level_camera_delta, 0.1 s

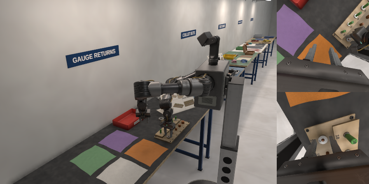R 203 941 1478, 1 100 0, -77 0 63, 43. L 5 772 1425, 5 94 35, 99 0 -13, 42. Base. Camera 985, -2 34 94, 100 5 0

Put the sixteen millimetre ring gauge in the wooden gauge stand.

R504467510500500500500 L500500500 B500500500
